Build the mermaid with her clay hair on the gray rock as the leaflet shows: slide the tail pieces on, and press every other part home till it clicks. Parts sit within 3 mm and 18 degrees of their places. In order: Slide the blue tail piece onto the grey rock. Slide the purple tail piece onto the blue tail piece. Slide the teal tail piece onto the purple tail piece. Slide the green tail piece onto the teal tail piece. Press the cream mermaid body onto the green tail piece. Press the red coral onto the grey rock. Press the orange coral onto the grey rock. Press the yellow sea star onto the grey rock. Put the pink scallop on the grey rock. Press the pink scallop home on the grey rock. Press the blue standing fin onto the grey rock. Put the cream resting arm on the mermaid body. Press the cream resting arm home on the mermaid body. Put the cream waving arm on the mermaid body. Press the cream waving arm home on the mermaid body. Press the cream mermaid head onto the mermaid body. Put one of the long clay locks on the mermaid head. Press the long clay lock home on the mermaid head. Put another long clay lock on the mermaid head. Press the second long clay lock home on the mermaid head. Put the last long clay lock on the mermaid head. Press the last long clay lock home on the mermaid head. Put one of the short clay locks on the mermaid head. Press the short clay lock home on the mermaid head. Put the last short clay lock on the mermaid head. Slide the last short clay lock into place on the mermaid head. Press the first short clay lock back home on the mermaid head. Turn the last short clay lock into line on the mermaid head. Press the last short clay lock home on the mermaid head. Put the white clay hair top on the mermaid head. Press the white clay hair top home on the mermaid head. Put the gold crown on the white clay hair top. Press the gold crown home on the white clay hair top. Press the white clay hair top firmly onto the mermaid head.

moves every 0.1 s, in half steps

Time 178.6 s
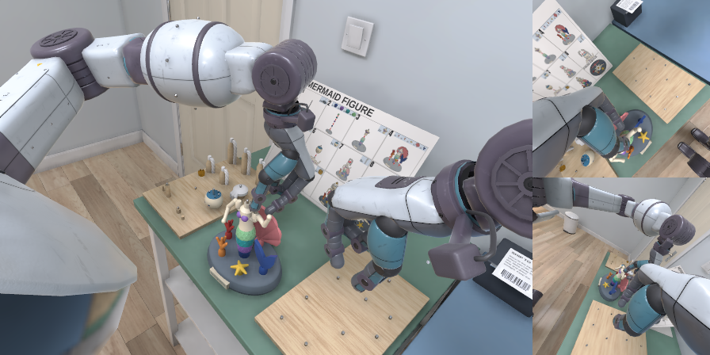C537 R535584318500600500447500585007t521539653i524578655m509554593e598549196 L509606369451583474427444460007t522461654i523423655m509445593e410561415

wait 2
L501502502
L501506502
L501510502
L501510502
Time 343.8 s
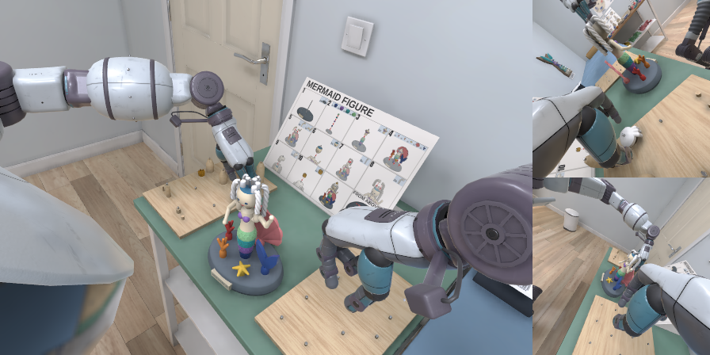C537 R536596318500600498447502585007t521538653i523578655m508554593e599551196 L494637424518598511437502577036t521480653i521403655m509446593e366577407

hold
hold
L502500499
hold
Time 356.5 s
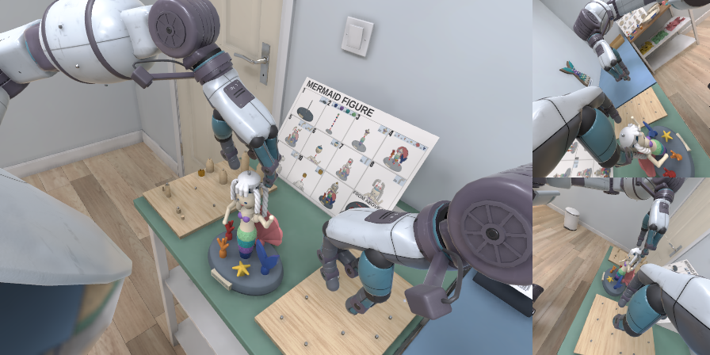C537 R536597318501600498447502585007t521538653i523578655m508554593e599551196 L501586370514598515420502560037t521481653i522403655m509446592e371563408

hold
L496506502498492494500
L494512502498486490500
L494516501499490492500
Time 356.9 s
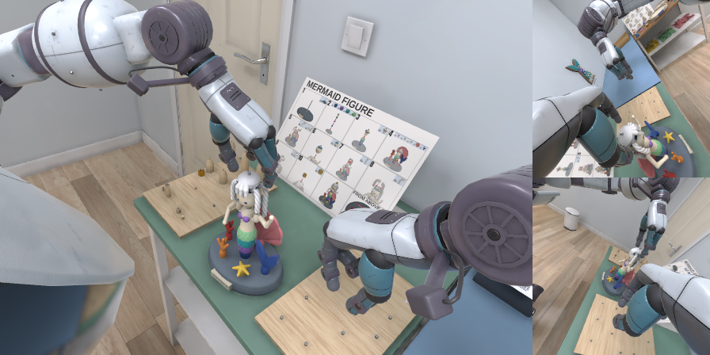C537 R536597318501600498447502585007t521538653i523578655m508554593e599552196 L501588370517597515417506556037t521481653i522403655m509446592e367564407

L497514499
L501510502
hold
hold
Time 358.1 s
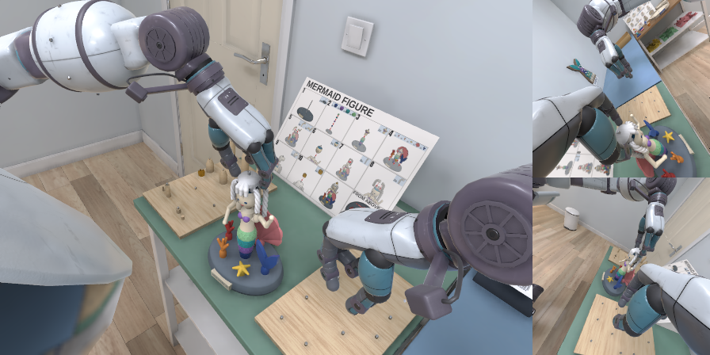C537 R536597318501600498447502585007t521538653i523578655m508554593e599552196 L501589371517597515417506555025t521474653i522412655m509446592e366565407

Lt500496500i501505500
Lt500496500i500505500
Lt500498499i500503499
Lt501493498i501508498m500500497
L500500500t501487497i502513497m500501496
Lt501486497i502513497
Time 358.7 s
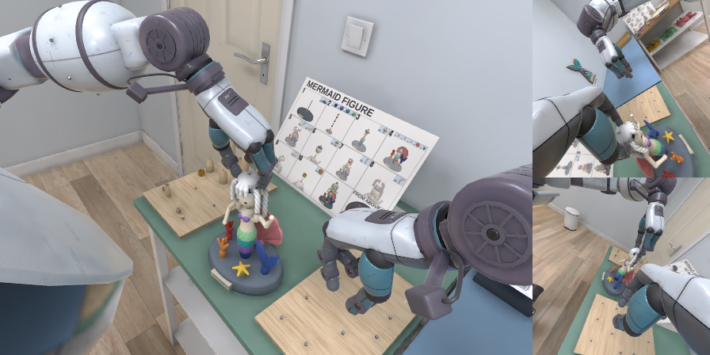C537 R536597318501600498447502585007t521538653i523578655m508554593e599552196 L501589371517597515417506555021t521471653i523415654m509447589e366566407

Li502513497m500500496
Lm500500496
Lm500500496
Lm500500496
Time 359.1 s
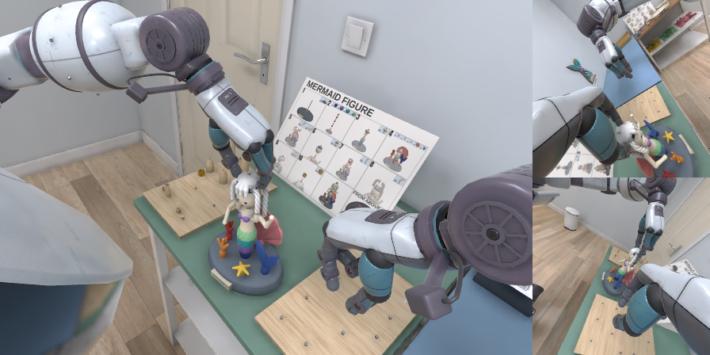C537 R536597318501600498447502585007t521538653i523578655m508554593e599552196 L501589371517597515417506555020t521471653i523415654m509447585e366566407

hold
L500498500500502500500m500500496
L502498499501506502500
L502500499501508502500
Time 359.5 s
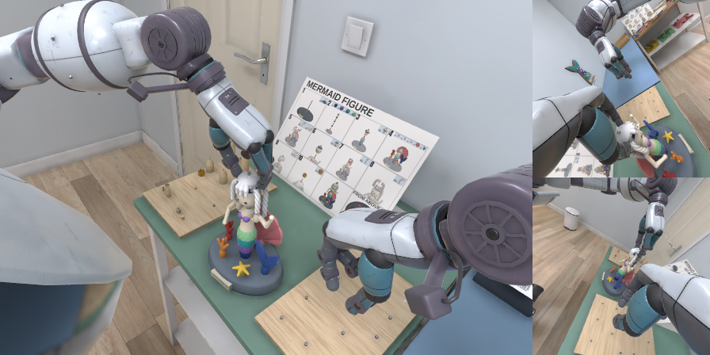C537 R536597318501600498447502585007t521538653i523578655m508554593e599552196 L501589370517597515418506558020t522471653i523415654m509447581e366565407

L502500499501508502500m500498498
L500498500499508503500
L500498500499508503500
L502500499501508502500
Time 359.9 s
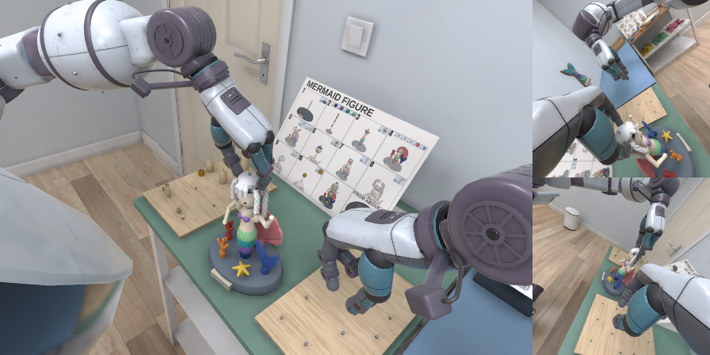C537 R536597318501600498447502585007t521538653i523578655m508554593e599552196 L501589370516598513422505562021t522471653i523415654m509445579e368565407

L502500499501508502500
L502498499501508502500
L500498500501508502500
hold
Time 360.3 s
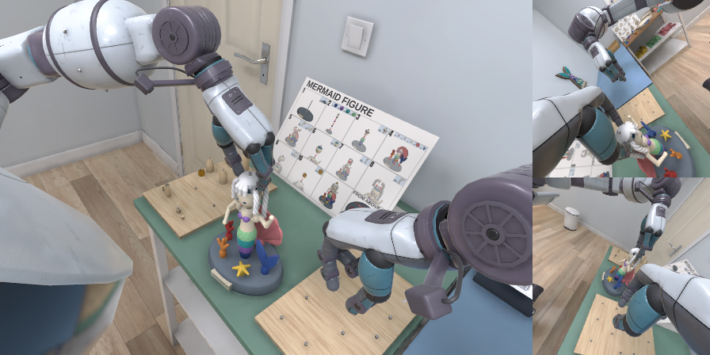C537 R536597318501600498447502585007t521538653i523578655m508554593e599552196 L501589370516598513425503566021t522471653i523415654m509445579e370565408

hold
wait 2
L500500500500502500500
hold
L500500500501504502500
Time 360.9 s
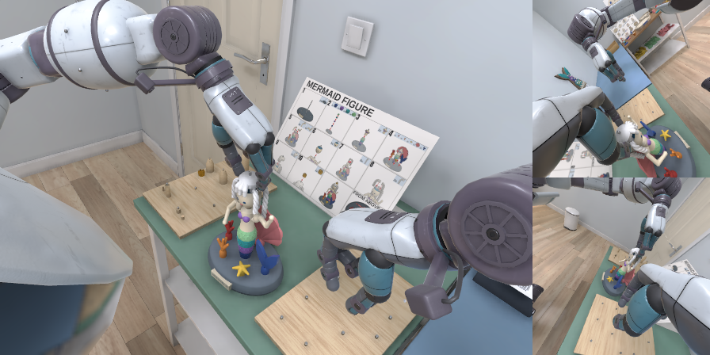C537 R536597318501600498447502585007t521538653i523578655m508554593e599552196 L501589370516598513426503567021t522471653i523415654m509445579e370565408

hold
hold
L500498500
hold
L500500500500502500500
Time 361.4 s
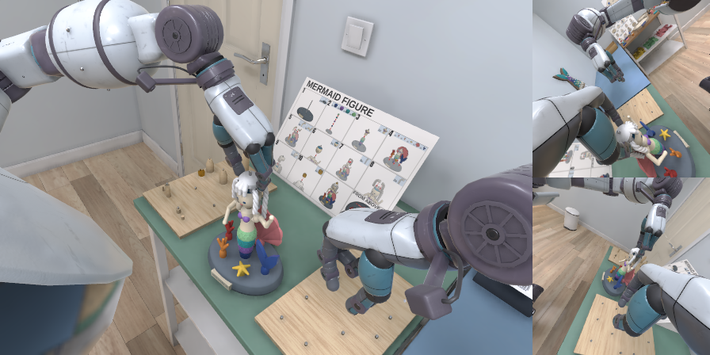C537 R536597318501600498447502585007t521538653i523578655m508554593e599552196 L501589370516598513427502568021t522471653i523415654m509445579e371565409

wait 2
L500498500t501490498i501510498
L500496500t500497500i500503500
Lt500501500i500499500
L500494500
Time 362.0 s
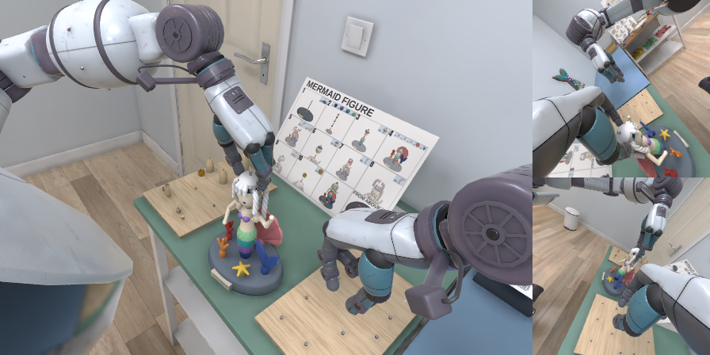C537 R536597318501600498447502585007t521538653i523578655m508554593e599552196 L501589370516598513427503569023t522472653i523413655m509445579e371565409

L498490501t500501500i500499500
L496482502
L491472508t500503500i500497500
L486460519t500505500i499494500m500501506
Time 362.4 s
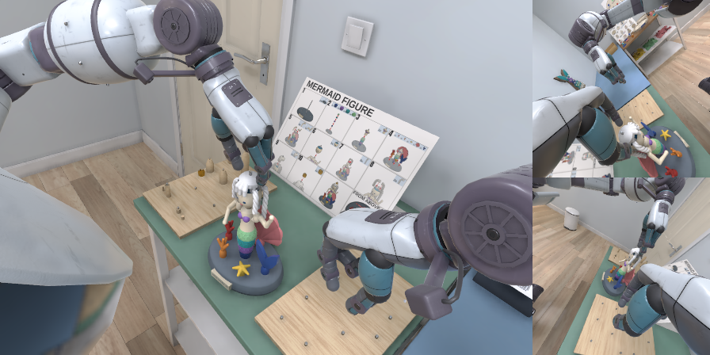C537 R536597318501600498447502585007t521538653i523578655m508554593e599552196 L500585371516598513427503569025t522473653i523412655m509445579e371565408

L477454534i499494500m500500507e479488492
L472456547m500499509
L468474557t500502500m500500507
L472498562m500501506
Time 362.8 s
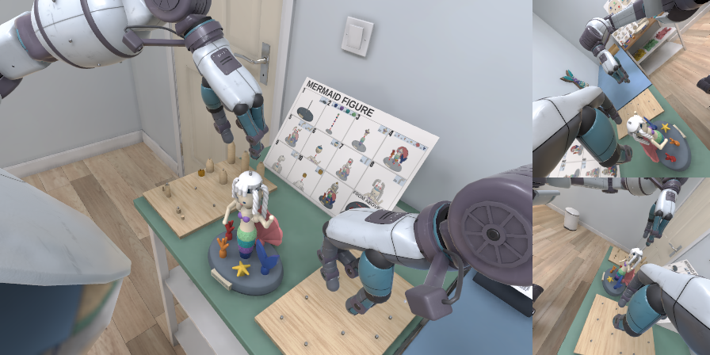C537 R536597318501600498447502585007t521538653i523578655m508554593e599551195 L495577380516598513427503569032t522478653i522406655m509445588e366564407

L480516554i500499500m500501504
L488522538
L492520523
L497512512
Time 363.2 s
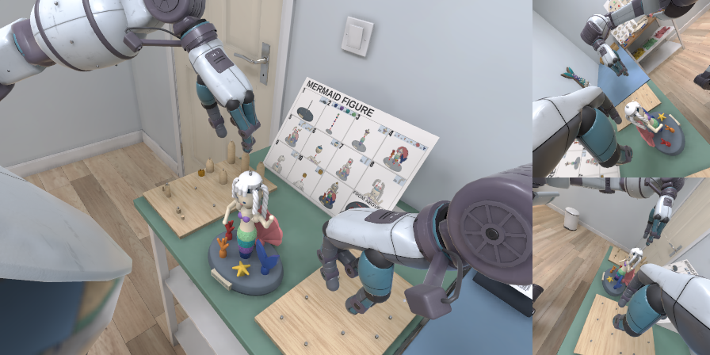C537 R536597318501600498447502585007t521538653i523578655m508554593e599551196 L492581389516598513427503569032t522478653i522406655m509446592e362566405

L498506505
hold
hold
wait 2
Lt500501500i500498500
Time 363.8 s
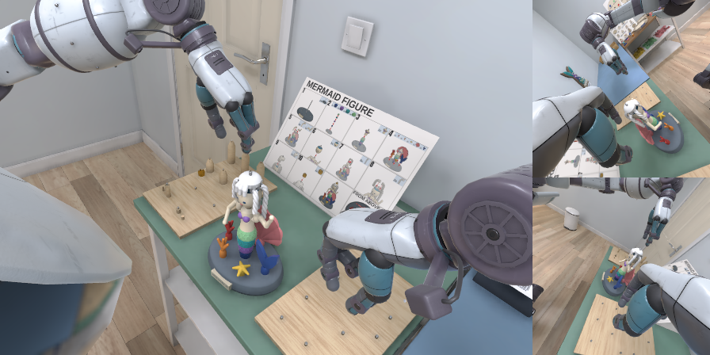C537 R536597318501600498447502585007t521538653i523578655m508554593e599551196 L492582390516598513427503569033t522478653i522405655m509446592e362567405

Lt500508502i499490502
Lt499521502i499478501
Lt500528500i500471498
Lt500527497i501476496
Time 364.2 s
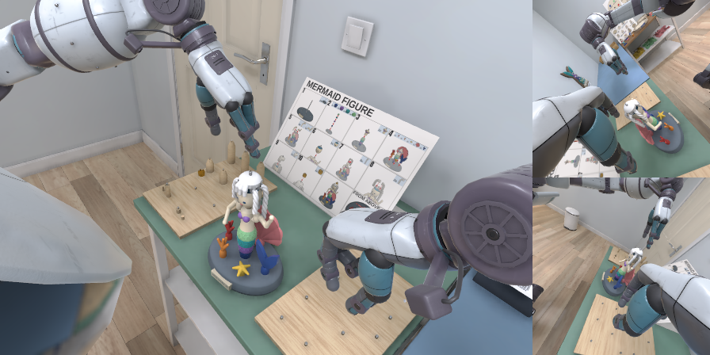C537 R536597318501600498447502585007t521538653i523578655m508554593e599551196 L492582390516598513427502569069t521502655i521379655m509446592e362567405

hold
hold
hold
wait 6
L495494509500496500500t500493501i500510502
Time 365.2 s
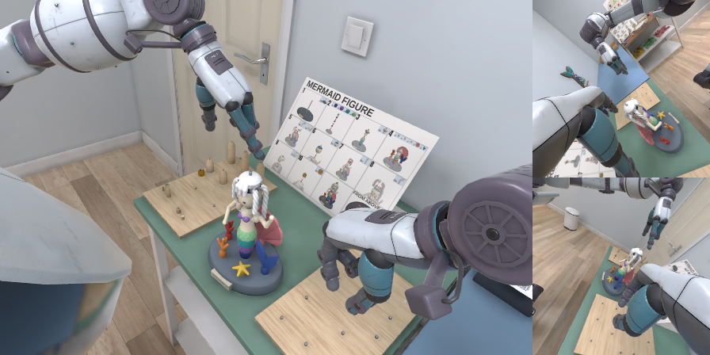C537 R536597318501600498447502585007t521538653i523578655m508554593e599551196 L492582390516598513427502569085t521514652i522371653m509446592e362567405

L488490518498490501500t500489501i500513502
L478492535498480501500t500487501i500515501
L469500550498468501500t500489500i500512500
L460512565496454502500t500489500i500510500
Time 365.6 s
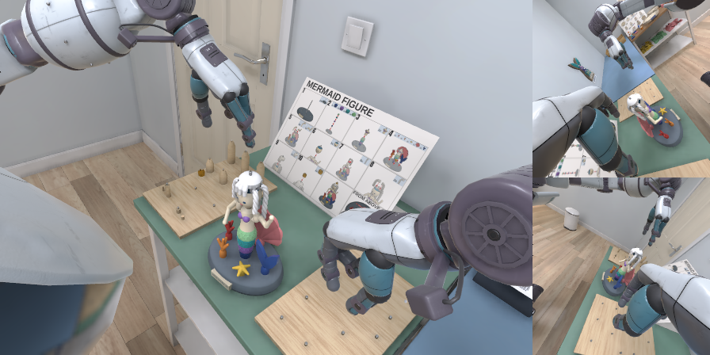C537 R536597318501600498447502585007t521538653i523578655m508554593e599551195 L488581396513598514418503558063t521500653i522388654m509446592e357568403

L457524571494444502500t500489500i500510497
L458538568494438502500t500490499i500511492
L462544564496434502500t501490493i502510486
L468548557496434500500t502489485i503509484
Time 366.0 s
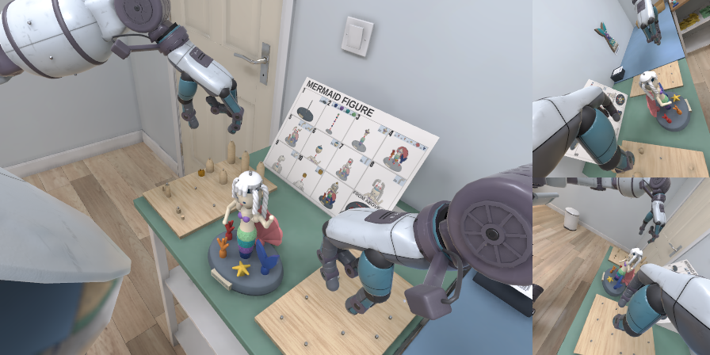C537 R536597318501600498447502585007t521538653i523578655m508554593e599551195 L479588411505599514402503518042t522487652i522402646m509446592e346571396

L470550552497434499500t502490482i502509489
L472554547497434499500t502493487i501504495
L475554543497432497500t501494494i501503499
L478556540497432497500t500496498i500503500
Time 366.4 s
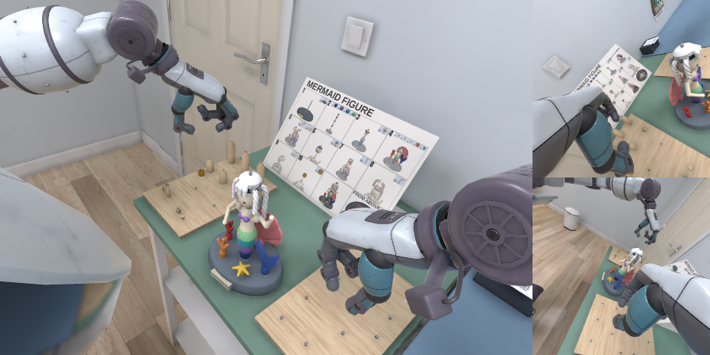C537 R536597318501600498447502585007t521538653i523578655m508554593e599551195 L473598421500599511405503470027t524475634i525410636m509446592e339574392

L480560539497434497500
L482562538497434497500
L484562538497434497500t500498500
L484564538498434496500t500499499i500502499
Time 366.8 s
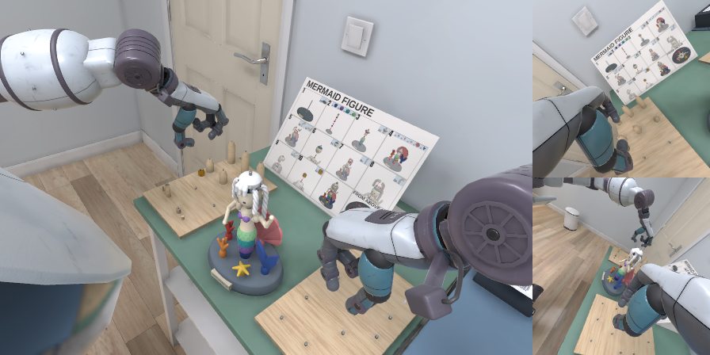C537 R536597318501600498447502585007t521538653i523578655m508554593e599551196 L468611429497600506429503430023t524473633i525413636m509446592e338575391

L484568538498434496500t501497499i501504498m500500498
L484572539498432496500t500498500i500501500m499500501
Re498500501 L485576541500434496500t500498500i500502500m499500500e532504523
L488580542500436496500t500500501i500498501m500500502e538506527
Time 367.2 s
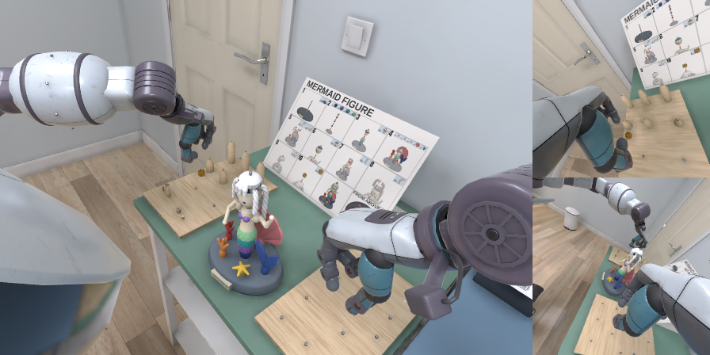C537 R536597318501600498447502585007t521538653i523578655m508554593e599551196 L465626437499600503470502405020t524470633i525415635m508446592e342576394

L489578544501442497500e541508528
L492572538501454497500e540508526
L496556532502468499500
L501536522502480499500
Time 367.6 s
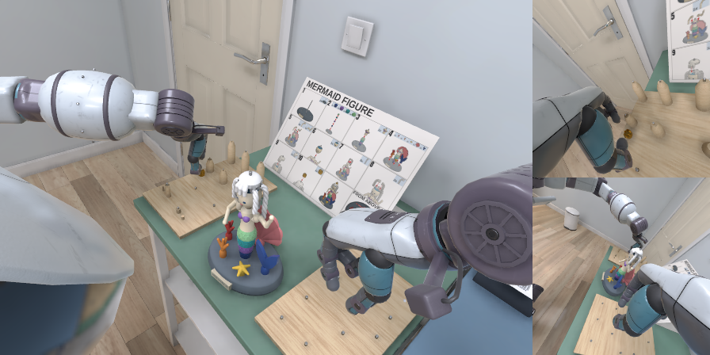C537 R536597318501600498447502585007t521538653i523578655m508554593e599552196 L463640445501600503503503400021t524470634i526414635m509446593e349577399

L501520513501490502500
L501508506500496500500
hold
hold
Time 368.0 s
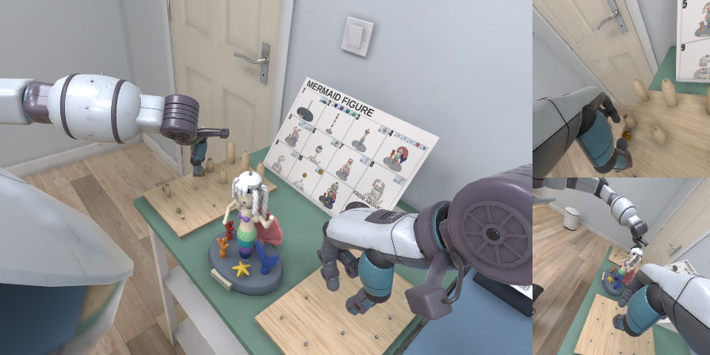C537 R536597318501600498447502585007t521538653i523578655m508554593e599552196 L463642447500600503508503400021t524470634i526414635m509446593e351578400

hold
hold
L500504500
L500508500
L500510500
